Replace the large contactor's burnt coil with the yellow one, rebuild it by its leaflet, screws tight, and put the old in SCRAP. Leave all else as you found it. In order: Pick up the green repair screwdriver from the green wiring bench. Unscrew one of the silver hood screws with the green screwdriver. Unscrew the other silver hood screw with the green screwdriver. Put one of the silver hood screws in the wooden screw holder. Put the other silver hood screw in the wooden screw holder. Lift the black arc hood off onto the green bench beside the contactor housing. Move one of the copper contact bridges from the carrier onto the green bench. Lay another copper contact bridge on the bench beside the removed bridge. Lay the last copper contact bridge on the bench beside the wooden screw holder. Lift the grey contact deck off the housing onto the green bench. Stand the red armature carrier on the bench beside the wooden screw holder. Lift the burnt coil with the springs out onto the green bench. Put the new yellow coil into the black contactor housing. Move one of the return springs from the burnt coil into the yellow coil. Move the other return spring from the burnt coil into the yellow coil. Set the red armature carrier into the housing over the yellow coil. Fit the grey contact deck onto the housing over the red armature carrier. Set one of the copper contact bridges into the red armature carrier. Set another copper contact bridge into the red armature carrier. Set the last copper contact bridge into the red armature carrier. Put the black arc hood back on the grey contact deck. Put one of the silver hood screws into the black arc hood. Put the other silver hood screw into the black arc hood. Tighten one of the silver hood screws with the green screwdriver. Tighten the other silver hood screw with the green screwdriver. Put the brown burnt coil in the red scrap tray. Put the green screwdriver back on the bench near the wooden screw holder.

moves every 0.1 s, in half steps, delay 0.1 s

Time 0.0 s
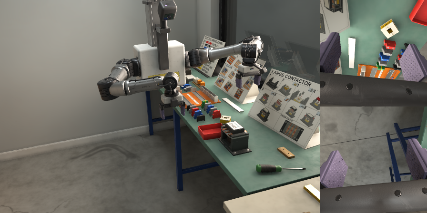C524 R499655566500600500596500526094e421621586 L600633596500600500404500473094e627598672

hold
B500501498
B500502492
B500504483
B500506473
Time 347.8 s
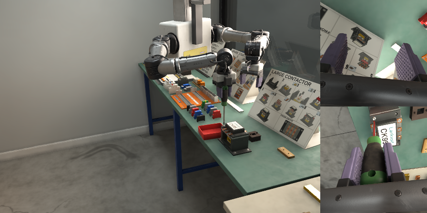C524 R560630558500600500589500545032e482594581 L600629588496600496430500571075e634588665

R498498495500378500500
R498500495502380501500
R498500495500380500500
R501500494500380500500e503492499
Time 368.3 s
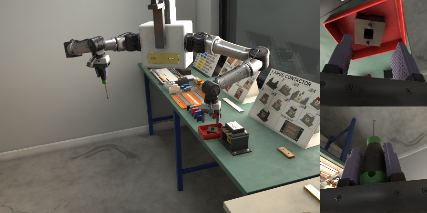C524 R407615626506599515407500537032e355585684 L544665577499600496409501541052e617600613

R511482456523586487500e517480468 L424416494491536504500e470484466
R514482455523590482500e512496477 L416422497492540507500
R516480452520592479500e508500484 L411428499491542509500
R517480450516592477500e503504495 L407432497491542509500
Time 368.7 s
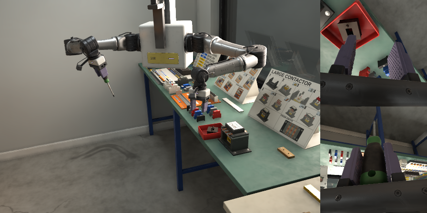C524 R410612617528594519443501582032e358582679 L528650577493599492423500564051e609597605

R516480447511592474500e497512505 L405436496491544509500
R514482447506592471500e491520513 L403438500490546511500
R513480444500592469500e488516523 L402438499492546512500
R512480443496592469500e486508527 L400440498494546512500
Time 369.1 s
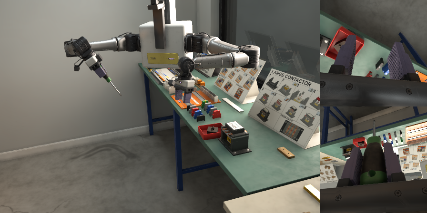C524 R413607605553585494509501600032e356585681 L507636576482598489448500586051e596593596

R508484446494588472500e485510528 L401446500494548512500
R506478449488580476500e487494529 L399440499494548515500e429484468
R504486457487568482500 L399448499497548514500e428498469
R501488467489554486500 L398448501497548514500e423494471
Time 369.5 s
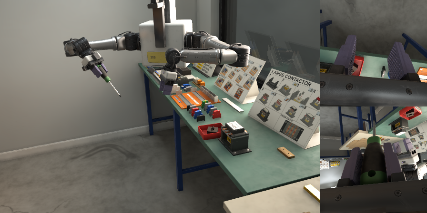C524 R414604593551572453567500574032e354585686 L483623577468595496487500599051e580591589

R501488476489538490500 L395442502498548517500
R500494482492526494500 L396448500501548516500
L397452503502550514500
R500498500 L397452503502550514500
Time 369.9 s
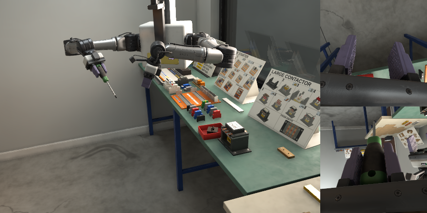C524 R414602590546568443578500563032e354584687 L460612578459591511524499597051e561589585

R500498500500500500500 L397452503503550515500
L397452503505550516500
R500500500 L396454505506550514500e383486509
L399456504507548513500e374476518
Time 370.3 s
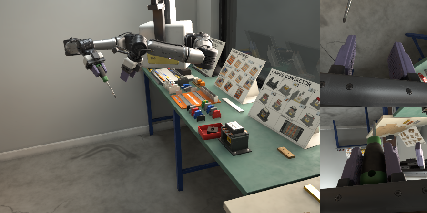C524 R414602590546568443578500562032e354584687 L441603579457586529554499584051e537587585

L409462502507544513500e381474526
L425472502506538510500e389482532
L445482503505528507500e414484532
L462492503504518505500
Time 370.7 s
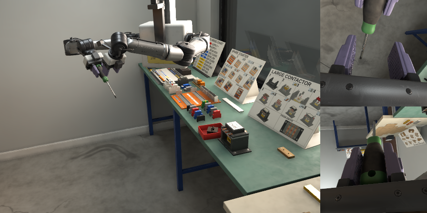C524 R414602590546568443578500562032e354584687 L423596580462580546577500564051e513582592

L485498499
L496500498
hold
hold
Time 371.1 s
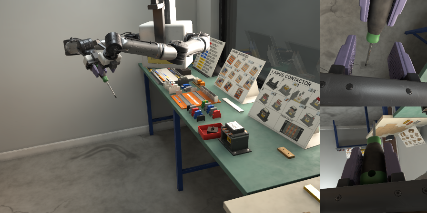C524 R414602590546568443578500563032e354584687 L422596580462580547578500563051e509582594

L494514508
L486530518
L481542524
L478544525
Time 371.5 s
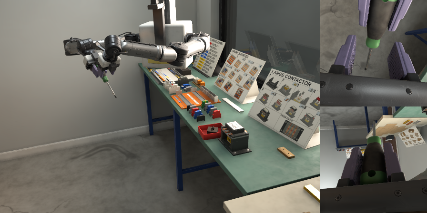C524 R414602590546568443578500563032e354584687 L420601583462580547578500563051e509585594

L482538522
L486530518
L493516510
hold
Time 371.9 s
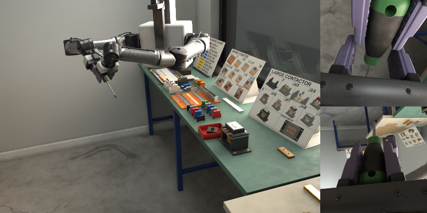C524 R414602590546568443578500562032e354584687 L417608587462580547578500563051e508590594

hold
L501500498500500500460
L501500498500500500460
L500500500500500500460
L500498500500500500460
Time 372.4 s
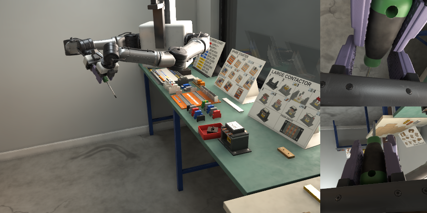C524 R414602590546568443578500563032e354584687 L417608587462580547578500563041e508590594

L500500500500500500460
hold
L498500499
hold
hold
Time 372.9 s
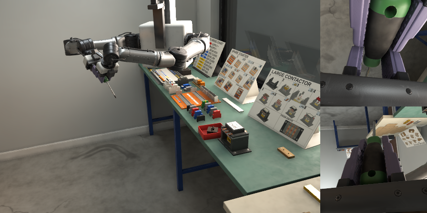C524 R414602590545568442578500562032e354584687 L417608587462580547578500563030e508590594

hold
B499501497
B497505486
B494509472
B490513457
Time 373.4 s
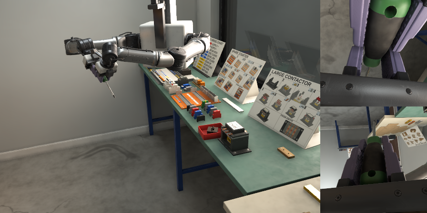C524 R411602594543568441581500559032e355584694 L414608591464580548580500560030e506590595

B486517445
B483520435
B481520430
B479520427
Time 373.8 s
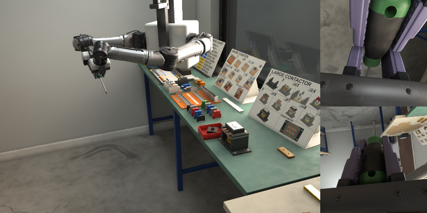C524 R402602615531568434590500543032e365584724 L404608612474580554590500544030e494590599

B479519428
B479516432
B481512440
B484510451
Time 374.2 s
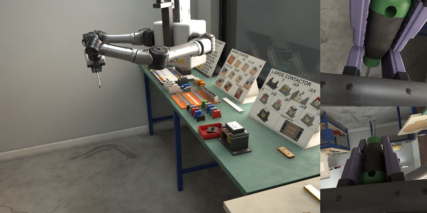C524 R395602646516568428598500522032e381584756 L396608642487580559597500523030e483590608

B488507464
B492504478
hold
hold
